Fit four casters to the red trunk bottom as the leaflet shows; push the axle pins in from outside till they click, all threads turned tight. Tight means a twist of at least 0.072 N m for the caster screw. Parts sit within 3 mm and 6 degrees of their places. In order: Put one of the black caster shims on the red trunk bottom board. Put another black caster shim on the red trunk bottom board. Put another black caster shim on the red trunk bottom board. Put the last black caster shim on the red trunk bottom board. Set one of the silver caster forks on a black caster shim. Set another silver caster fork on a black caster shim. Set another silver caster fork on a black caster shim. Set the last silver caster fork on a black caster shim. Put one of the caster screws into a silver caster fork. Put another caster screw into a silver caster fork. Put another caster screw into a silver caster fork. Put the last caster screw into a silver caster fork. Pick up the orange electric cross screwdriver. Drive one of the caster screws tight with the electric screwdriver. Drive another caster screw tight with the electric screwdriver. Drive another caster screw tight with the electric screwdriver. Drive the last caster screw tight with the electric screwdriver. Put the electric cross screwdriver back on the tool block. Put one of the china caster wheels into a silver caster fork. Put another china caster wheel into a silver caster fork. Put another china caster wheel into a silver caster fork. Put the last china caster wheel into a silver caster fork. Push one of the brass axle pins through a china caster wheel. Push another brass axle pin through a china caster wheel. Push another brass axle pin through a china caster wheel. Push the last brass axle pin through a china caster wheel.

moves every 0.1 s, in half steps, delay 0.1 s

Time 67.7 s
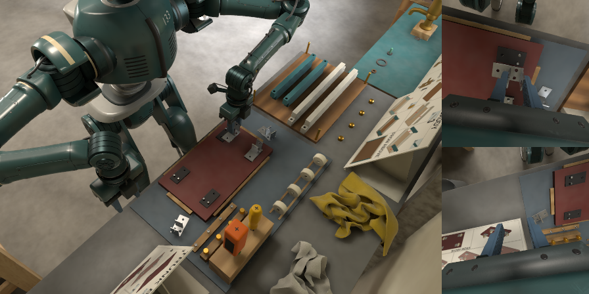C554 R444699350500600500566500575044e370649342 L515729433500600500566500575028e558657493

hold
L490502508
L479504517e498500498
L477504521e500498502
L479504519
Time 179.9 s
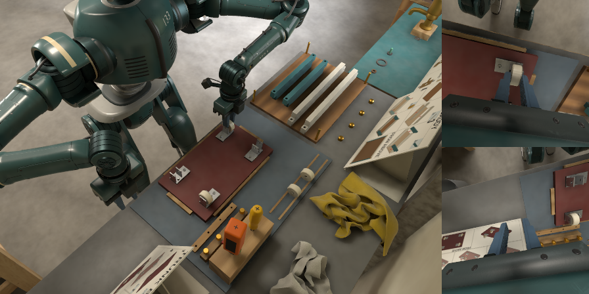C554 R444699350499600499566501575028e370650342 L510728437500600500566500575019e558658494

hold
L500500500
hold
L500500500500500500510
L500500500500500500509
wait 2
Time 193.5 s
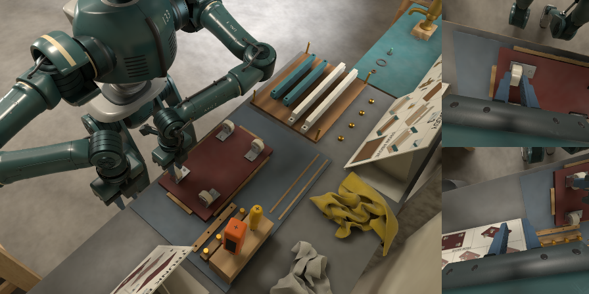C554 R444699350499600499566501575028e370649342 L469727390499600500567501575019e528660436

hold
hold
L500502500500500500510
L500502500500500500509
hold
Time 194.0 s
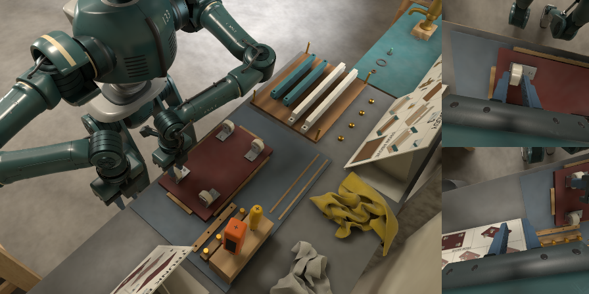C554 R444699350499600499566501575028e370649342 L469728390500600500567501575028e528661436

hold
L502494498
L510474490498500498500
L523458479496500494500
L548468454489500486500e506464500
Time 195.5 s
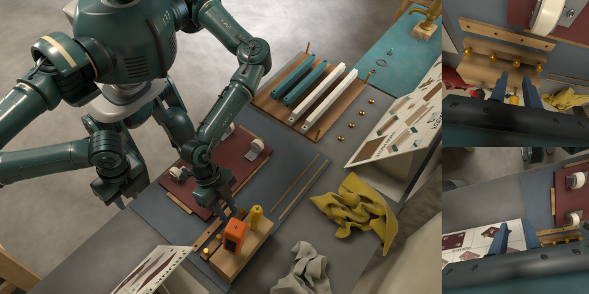C554 R444699350499600499566501575028e370650342 L510725351541584465566499575028e524654433

L502512496
hold
hold
hold
hold
L502510500
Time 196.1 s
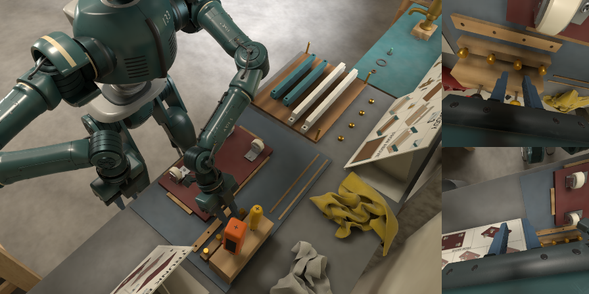C554 R444699350499600499566501575028e370650342 L511728350541584464566499575028e523657432

L502520500
L500526500
L500526500498502500500
L500518500
hold
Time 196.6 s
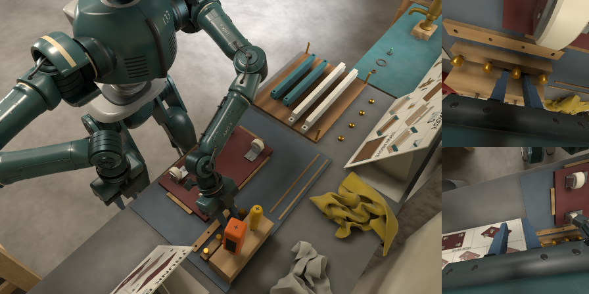C554 R444699350499600499566501575028e370650342 L511733350541584464567500574028e522660432

hold
L500500500500500500481
hold
hold
hold
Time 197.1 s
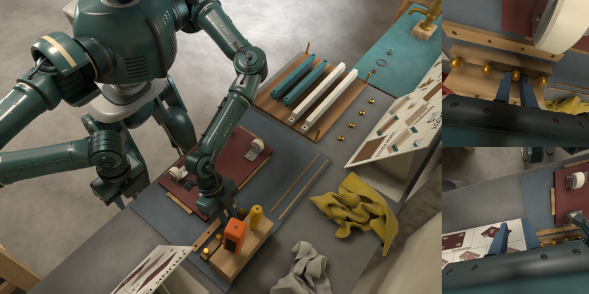C554 R444699350499600499566501575028e370650342 L511734350541584463567500574016e522660432

hold
hold
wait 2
L500484500
L500468500
L500462500
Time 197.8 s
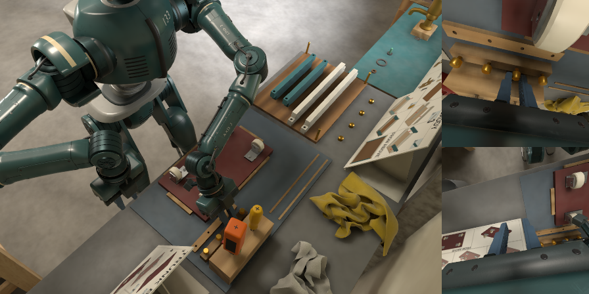C554 R444699350499600499566501575028e370650342 L511732350541584463567500574015e522660432

L500460504e508470502
L503444524e525454515
Re500500498 L506428550500498502500e545446534
L509434576499490514500e564454555
L510454592499480528500e571472569
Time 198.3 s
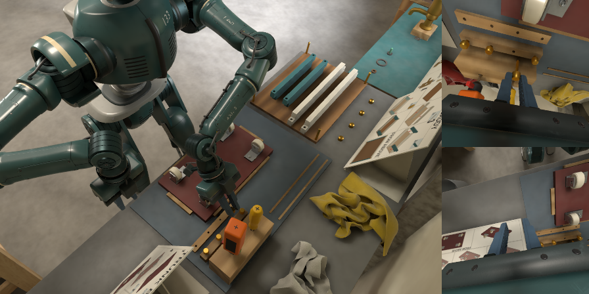C554 R444699350499600499566501575028e370650342 L512718355541584463567501575015e529650436

L510482602498470542500e577498585
L508504606498464550500e576520599
L506514608498462554500e570534609
L504514606498460556500e563536625
L504514606498460556500e549536630
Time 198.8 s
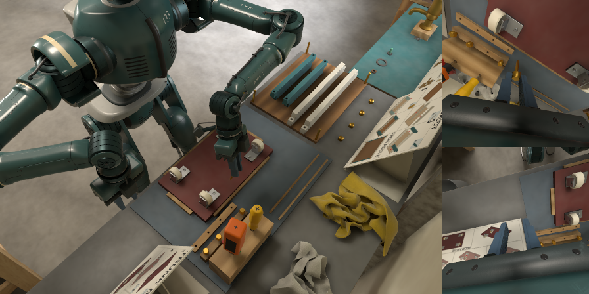C554 R444699350499600499566501575028e370650342 L514713383515594469539524589015e549650461

L506512606498460558500e536540644
L506510604498460556500e522536651
L506510602496462556500e504530654
L506510602496462556500e488522660
L506506600496462556500
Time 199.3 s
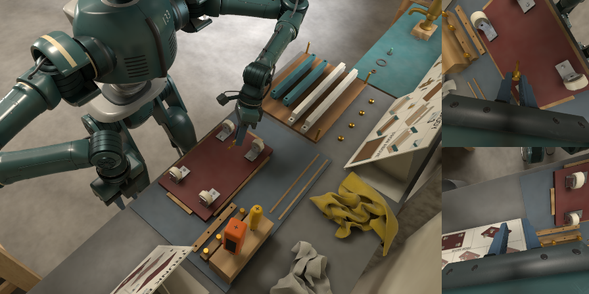C554 R444699350499600500566501575028e370650342 L516716411478591464488534593015e557659500

L508504598496460556500
L510506598498460556500
L510506596498462556500
L512510593496464554500
L513526575496468544500
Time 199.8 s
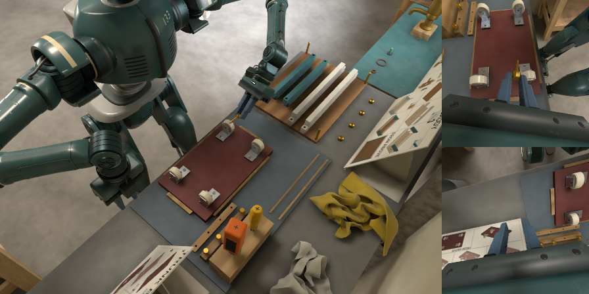C554 R444699350499600499566501575028e370650342 L519718439451570448441517579015e544659540

L508546550497476534500
L503562520499488518500
L500566498500496506500
L498542492
hold
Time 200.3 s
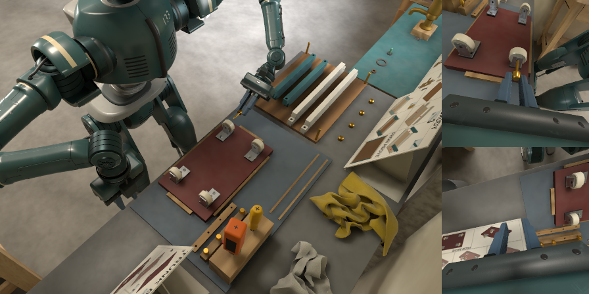C554 R444699350499600499566501575028e370650342 L520731450445555437425501566015e539659547

hold
hold
hold
hold
L494500498498500502500
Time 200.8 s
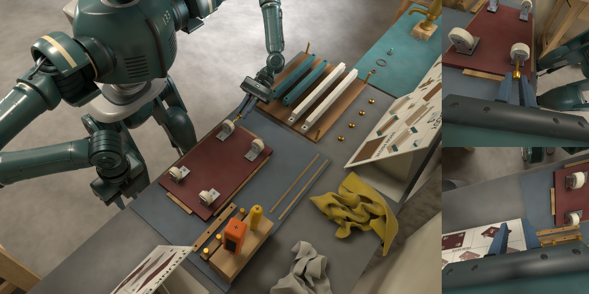C554 R444699350499600499566501575028e370650342 L520733450445555437425501566015e540660546

L490498494
L488498490498500502500
L488500488
L488500488
L488500488
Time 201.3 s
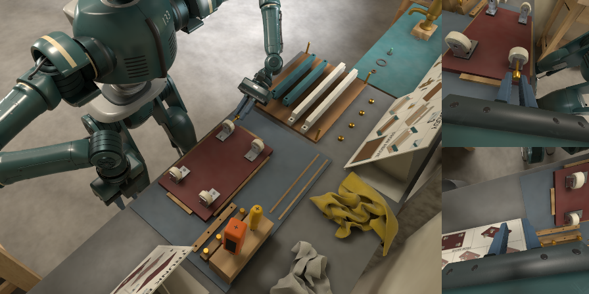C554 R444699350499600499566501575028e370650342 L518733448445553436425501566015e540661545

L487500485
L487500485
L488500488
hold
hold
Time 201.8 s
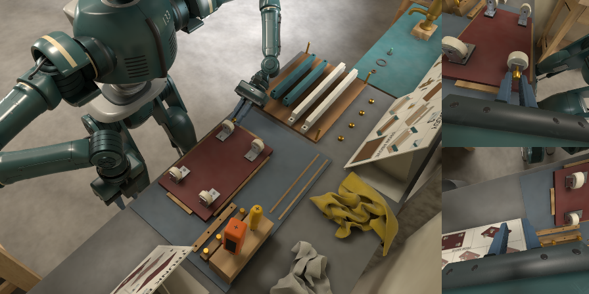C554 R444699350499600499566501575028e370650342 L515733445445553436425501566015e542662543

L496500496500502500510
L496498496500502500506
L500500498
hold
L502500504
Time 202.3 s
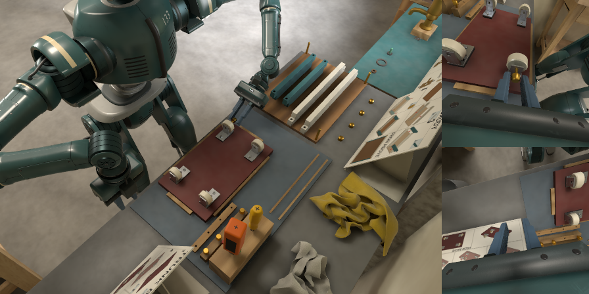C554 R444699350499600499566501575028e370650342 L515733444444553436425501566021e542663543

L510502512502498498500
L519504521504498498500
L517502519
hold
hold
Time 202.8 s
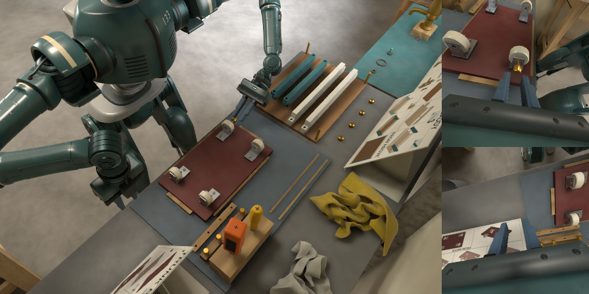C554 R444699350499600499566501575028e370650342 L518733448445555437425501566021e541661545

L500502500500500500479
hold
L500500500
hold
hold
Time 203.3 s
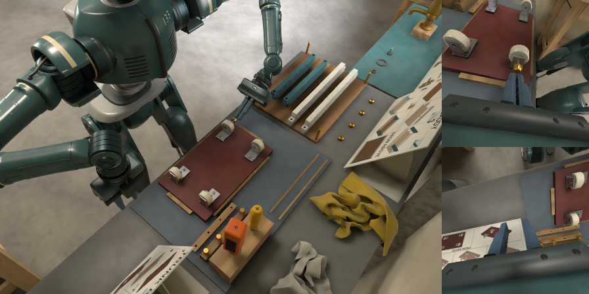C554 R444699350499600499566501575028e370650342 L518733448445555437425501566000e541661545

L494500494
L488500488
L485500483
L483498481
L479498477
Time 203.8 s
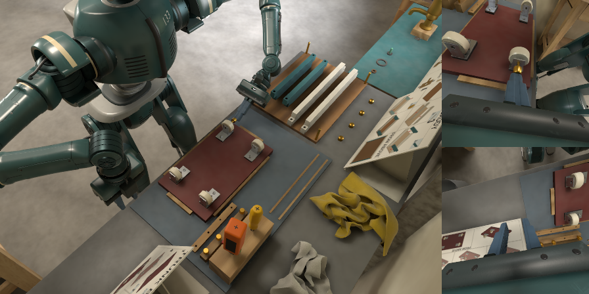C554 R444699350499600499566501575028e370650342 L517733446446555437424501565000e541662544

L477500477
L483498483
hold
hold
hold
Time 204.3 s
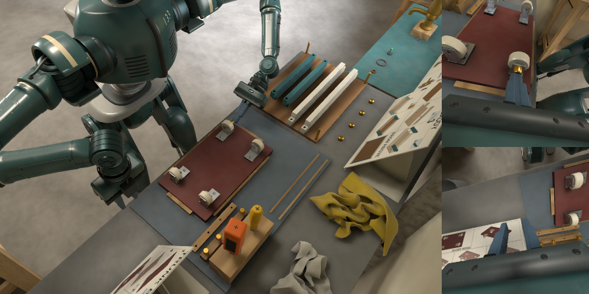C554 R444699350499600499566501575028e370650342 L515733444446556437424501565000e542663543

L496498498
L502494506498502500528
L508470504500500500500
L510444496500500500500
L507432466502506492500e510484490
L499438436505514480500e534494455
